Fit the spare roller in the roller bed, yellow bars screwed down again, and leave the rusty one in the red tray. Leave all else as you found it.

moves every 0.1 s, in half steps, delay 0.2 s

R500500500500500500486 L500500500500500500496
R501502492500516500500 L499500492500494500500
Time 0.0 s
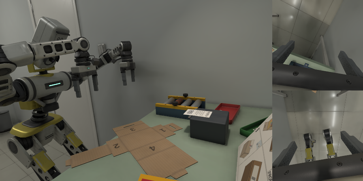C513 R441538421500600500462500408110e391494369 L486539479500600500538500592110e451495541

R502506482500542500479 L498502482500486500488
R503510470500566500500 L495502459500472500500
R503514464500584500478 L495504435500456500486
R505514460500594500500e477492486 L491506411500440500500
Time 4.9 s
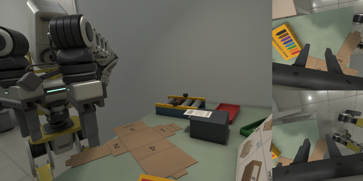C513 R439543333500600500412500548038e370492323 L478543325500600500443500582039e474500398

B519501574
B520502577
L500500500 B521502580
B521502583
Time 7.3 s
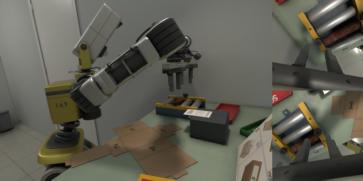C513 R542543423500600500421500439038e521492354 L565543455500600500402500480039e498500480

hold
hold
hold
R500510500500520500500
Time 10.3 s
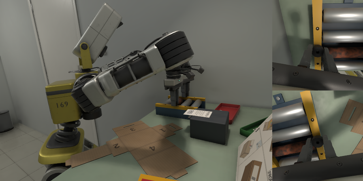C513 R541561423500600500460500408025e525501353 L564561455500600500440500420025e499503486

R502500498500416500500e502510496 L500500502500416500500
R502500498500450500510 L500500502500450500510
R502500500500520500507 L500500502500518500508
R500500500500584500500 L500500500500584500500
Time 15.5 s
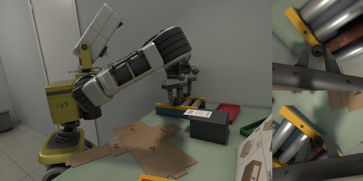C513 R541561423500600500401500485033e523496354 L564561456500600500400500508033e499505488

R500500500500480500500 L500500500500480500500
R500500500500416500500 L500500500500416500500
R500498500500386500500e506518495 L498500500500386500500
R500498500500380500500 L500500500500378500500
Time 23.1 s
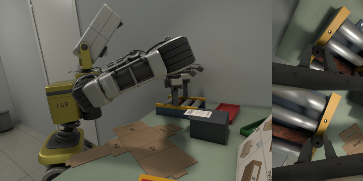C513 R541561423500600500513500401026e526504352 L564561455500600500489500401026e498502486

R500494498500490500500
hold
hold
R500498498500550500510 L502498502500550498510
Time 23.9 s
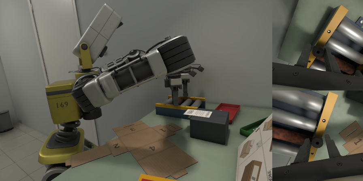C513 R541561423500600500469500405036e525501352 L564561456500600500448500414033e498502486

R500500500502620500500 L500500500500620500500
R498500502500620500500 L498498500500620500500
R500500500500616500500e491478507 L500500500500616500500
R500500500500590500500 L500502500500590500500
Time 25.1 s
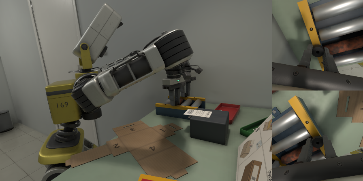C513 R541561423500600500437500422026e525500353 L564561456500600500421500438026e499503487

R500500500500384500500 L502500500500386500500
R500500500500408500500 L502500502500410500500
R500500500500448500510 L502500502500448500510
R500500498500520500507 L502500502500518500507
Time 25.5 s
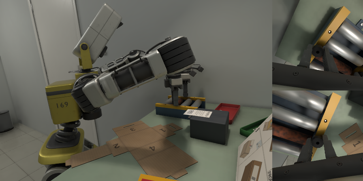C513 R541561423500600500513500401026e526504352 L564561455500600500489500401026e498502486

R500500500500584500500e494482501 L500500500500584500500e502502502
R500500500500614500500 L498500500500616500500
R500500500500620500500 L500500500500620500500
R500500500500622500500e492478503 L500500500500620500500
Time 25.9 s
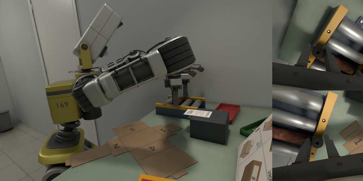C513 R541561423500600500469500405033e525502352 L564561456500600500448500415033e498502486

R500500500502620500500 L500500500500620500500
R498498502502620500500 L500500500500620500500
R500500500500616500500e490476505 L500500500500616500500
R500500500500590500500 L500500500500590500500
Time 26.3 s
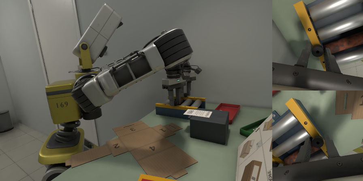C513 R541561423500600500411500454033e524498353 L564561456500600500403500476033e499504487

R500500500500552500489 L500500500500552500489
R500500500500480500500 L500500500500480500500
R500500500500416500500 L500500500500416500500e497488494
R500500500500386500500 L500500500500386500500
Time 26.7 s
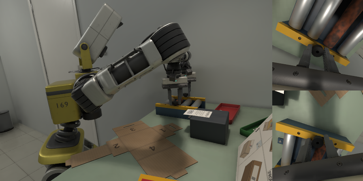C513 R541561423500600500400500497026e523495354 L564561456500600500402500520026e499506488

R500500500500380500500e508518497 L500500500500380500500
R500500500500378500500 L500500500500378500500
R500500500500378500500 L500500500500378500500
R500500500500380500500 L500500500500380500500
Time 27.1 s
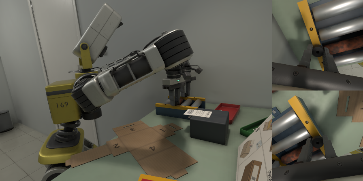C513 R541561423500600500438500422026e525500353 L564561456500600500421500438026e499503487

R500500500500386500500e504514498 L502500500500384500500
R500500500500410500500 L502500500500410500500
R500500500500448500510 L502500502500448500510
R500500498500518500507 L502500502500518500507
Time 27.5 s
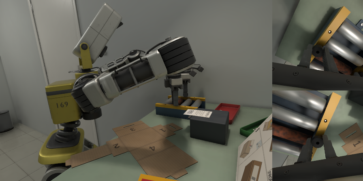C513 R541561423500600500513500401026e526504352 L564561455500600500489500401026e498502485

R500500500500584500500 L500500500500584500500
R500498500500616500500e494478503 L500500500500616500500e502504504
R500500500500620500500 L500500500500620500500
R500500500500620500500 L500500500500620500500
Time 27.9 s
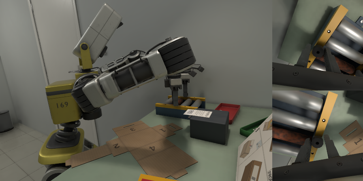C513 R541561423500600500469500405033e525502352 L564561456500600500448500415033e498503486

R500500500500620500500e492478505 L500502500500620500500
R500500500500620500500 L500500500500620500500
R500500502500616500500 L498500500500616500500
R500500500500590500500e492482505 L500500500500590500500
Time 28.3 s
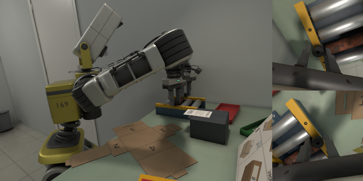C513 R541561423500600500407500464033e524497353 L564561456500600500401500487033e499505487

R500498500500552500489 L500500500500552500489
R498500500500480500500 L500500500500482500500
R502500500500416500500 L498500500500416502500e499490492
R500500500500386500500 L500500500500384502500
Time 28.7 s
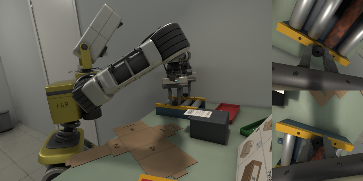C513 R541561423500600500400500497026e523495354 L564561456501600500402500521026e499506488

R500500500502380500500e508522495 L500500500500380500500
R500500500500378500500 L500500500500380500500
R500500500500380500500 L500500500500378500500
R500500500500380500500e506518497 L500500500500378500500
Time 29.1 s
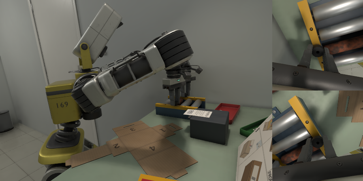C513 R541561423500600500438500422026e525500353 L564561456500600500421500439026e499504487

R500500500500384500500 L502500500500384500500
R500498500500410500500 L502498502500410500500
R500496500500440500500 L502496502500440500500
R500496498500470500500 L502494502500470500500
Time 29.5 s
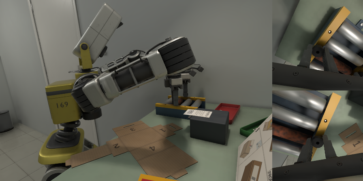C513 R541561423500600500507500400026e526503352 L564561455500600500484500401026e498502486

R500496498500490500500
hold
hold
R500498498500550500510e496484502 L502498502500550498510e498496500
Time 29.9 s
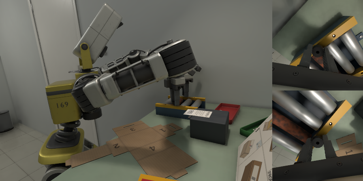C513 R541561423500600500527500404026e526505352 L564561455499600500503500400026e498502485

R500500498500600500507 L502500502500600498507
R500502500500620500500 L502500502500620498500
R500502502500620500500e494482503 L500502500500620500500
R500500502500620500500 L500500500500620500500
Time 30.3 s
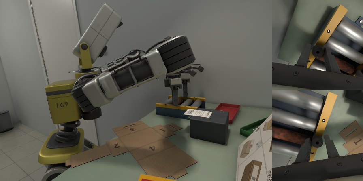C513 R541561423500600500469500405033e525502352 L564561456500600500448500415033e498502486

R500500500500622500500e492478503 L500500500500620500500
R500500500502622500500 L500500500500620500500
R500500500502616500500e490476503 L500500500500616500500
R498500500500590500500 L500500500500592500500
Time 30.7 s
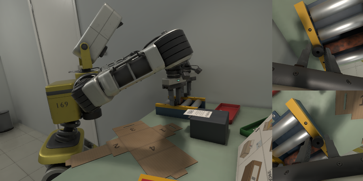C513 R541561423500600500406500465033e524497353 L564561456500600500401500487033e499505488

R500500500500550500489 L500500500500552500490
R500500500500480500500 L500500500500480500500
R500500500500416500500 L500500500500416500500
R500500500500386500500 L498500500500386500500
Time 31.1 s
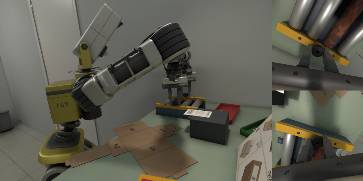C513 R541561423500600500400500497026e523495354 L564561456500600500402500520026e499506488

R500500500500380500500e506518497 L500500500500380500500e497486490
R500500500500378500500 L500500500500378500496
R500500500500378500500 L500500500500378500500
R500500500500380500500 L500500500500380500500
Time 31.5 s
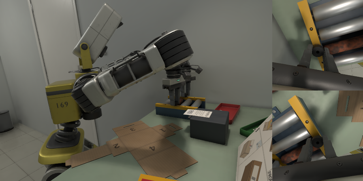C513 R541561423500600500429500429026e524499353 L564561456500600500415500448026e499504487

R500500500500386500500e506516499 L502500500500384500500
R500500498500410500500 L502500500500410500500
R500500498500448500510 L502500502500448500510
R500500498500518500507 L502500502500518500507
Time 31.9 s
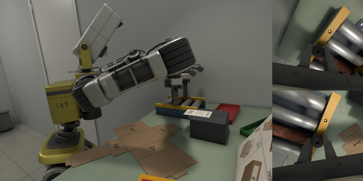C513 R541561423500600500513500401026e526504352 L563561455500600500489500401026e498502485

R500500500500584500500e494482503 L500500500500584500500
R500500502500616500500 L500500500500616500500
R500498502500620500500 L500500500500620500500
R500500500500620500500 L500500500500620500500
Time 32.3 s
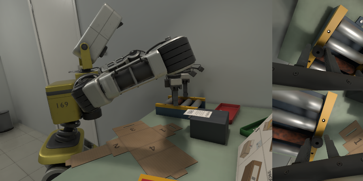C513 R541561423500600500469500405033e525502352 L564560456500600500448500415033e498503486

R500500500500620500500e492476503 L500500500500620500500e502504502
R500500500500620500500 L500500500500620500500
R500500500500616500500 L500500500500616500500
R500500500500590500500 L500502500500590500500
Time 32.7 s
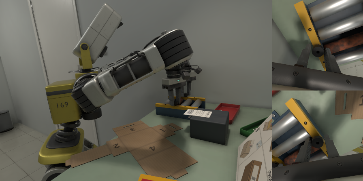C513 R541560423500600500407500464033e524497353 L564560456500600500401500487033e499504487

R500500500500552500489e494486503 L500500500500552500489
R500500500500482500500 L500500500500482500500
R500500500500416500500 L500500500500416500500
R500498500500384500500 L500500500500384500500
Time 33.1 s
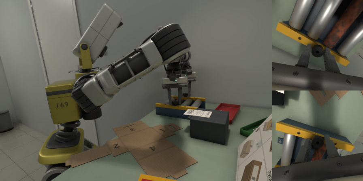C513 R541561423500600500400500498026e523496354 L564561456500600500402500521025e499506488

R500498500500380500500e506518495 L500500500500378500500
R500498500500380500500 L500500500500380500500e497486492
R500498500500378500500 L500500500500380500500
R500498500500378500500 L500500500500380500500
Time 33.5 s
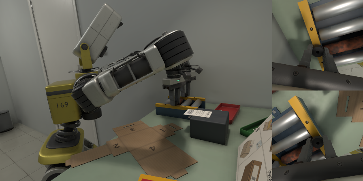C513 R541561423500600500429500430026e524499353 L564560456500600500415500448026e499505487

R500498500500384500500 L500500500500384500500
R500496500500410500500e502508498 L502498502500408500500
R500494500500442500500 L502496502500440500500
R500494498500470500500 L502496502500470500500
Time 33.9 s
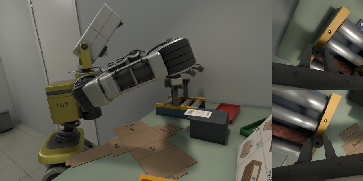C513 R541561423500600500513500401026e526504352 L564560455500600500490500401026e498502486

hold
hold
R500496498500550500510 L502498502500550500510
R500498498500600500507 L502500502500600500507
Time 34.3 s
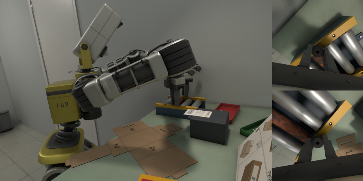C513 R541561423500600500527500404026e526504352 L564560455500600500503500400026e498502485

R500500500500622500500e492478501 L500502500500620500500e501506506
R500502502500622500500 L500502500500620500500
R498500500500620500500 L500500500500620500500
R500502500502620500500e492482501 L500500500500620500500
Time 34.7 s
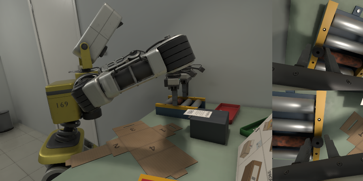C513 R541560423500600500449500414033e525501353 L564560456500600500430500428033e499503486

R500500500502620500500 L498500500500620500500
R500500500500616500500e490476505 L498500500500616500500
R498500500500590500500 L500500500500590500500
R500500500500552500489 L500500500500552500490
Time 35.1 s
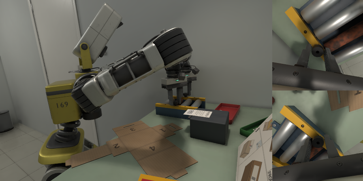C513 R541561423500600500401500485033e523496353 L564561456500600500400500508033e499505488

R500500500500480500500 L500500500500480502500
R500500500500416500500 L498500500500416502500
R500500500500384500500e508520497 L500500500500386500500e497486494
R500500500500380500500 L500500500500380500496
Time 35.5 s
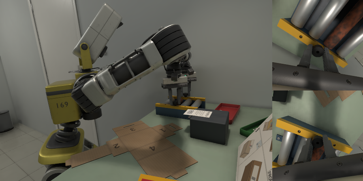C513 R541560423500600500401500488025e523496353 L564560456500600500401500511026e499506488

R500500500500380500500 L500500500500378500500
R500500500500380500500e506518499 L500500500500378500500
R500500500500380500500 L500500500500380500500
R500500500500384500500 L502500500500386500500
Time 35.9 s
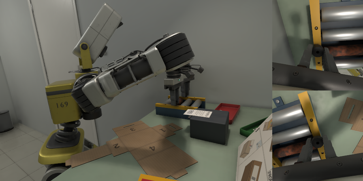C513 R541560423500600500456500410025e525501352 L564560456500600500437500422026e498503487

R500500500500410500500 L502500500500410500500
R500500500500448500510 L502500502500448500510
R500500498500518500507e496490500 L502500502500518500507e500496498
R500500500500584500500 L502500502500584500500
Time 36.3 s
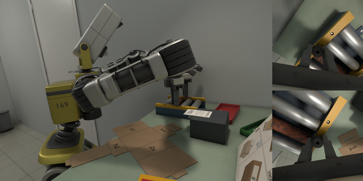C513 R541560423500600500517500401026e526504352 L564560455500600500494500400026e498502486

R500498500500616500500 L500498498500616500500
R500500500500620500500e492480503 L500500500500620500500
R500500500500620500500 L500500500500620500500
R500500502500620500500 L498500500500620500500
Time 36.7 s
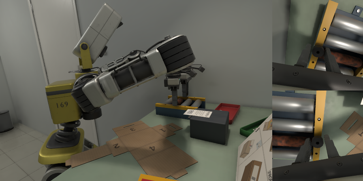C513 R541560423500600500449500414032e525501352 L564560456500600500430500428033e499503486

R500500500500620500500e492478503 L500500500500620500500
R500500500500616500500 L500502500500616500500
R498500500500590500500 L500500500500590500500
R500500500500552500490 L500500500500552500489
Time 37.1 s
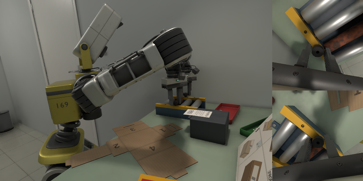C513 R541560423500600500403500475032e524498353 L564560456500600500400500498033e499505487

R500500500500480500500 L500500500500480500500
R500500500500416500500e504512496 L500500500500416500500e497488494
R500500500500386500500 L500500500500384500500
R500500500500380500496 L500500500500380500500
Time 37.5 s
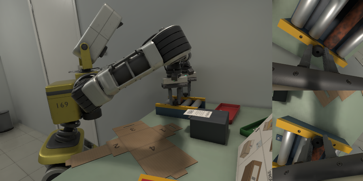C513 R541560423500600500403500478026e524497353 L564560456500600500400500501026e499505488

R500500500500378500500e508522495 L500500500500380500500
R500500500500380500500 L500500500500380500500
R500500500500380500500e506516497 L500500500500378500500
R500500500500384500500 L500500502500384500500
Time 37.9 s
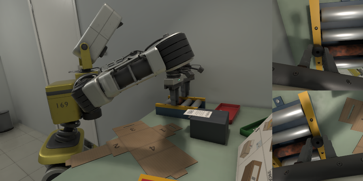C513 R541560423500600500456500410026e525502353 L564560456500600500437500423026e498503486

R500498500500410500500 L500498502500410500500
R500496498500440500500 L502496502500440500500
R500494498500470500500 L502496502500470500500
R500494498500490500500 L502496502500490500500
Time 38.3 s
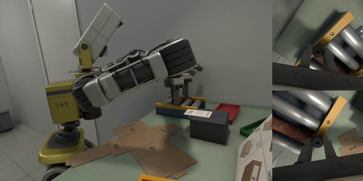C513 R541560423500600500522500402026e526505352 L564560455500600500498500400026e498502485

hold
hold
R500498500500550500510e496488502 L502498502500550500510
R500500500500600500507 L502500502500600500507
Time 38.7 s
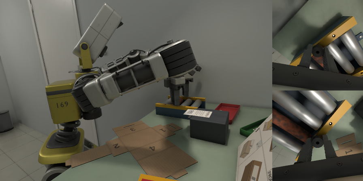C513 R541560423500600500527500404026e527505352 L564560455500600500503500400026e498502485

R500500500500620500500e492478501 L500500502500620500500
R500502500500622500500 L500502500500620500500
R500500500500622500500 L498500500498620500500e501504506
R500500500500620500500 L500500500498620500500
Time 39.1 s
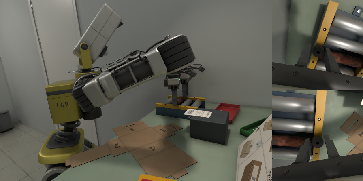C513 R541560423500600500449500414033e525501353 L564560456500600500431500428033e499504487

R500500500502620500500e490476503 L500500500500620500500
R500500500502614500500 L500500500500616500500
R500500500500590500500 L500500500500592500500
R500500500500552500489 L500500500500552500490
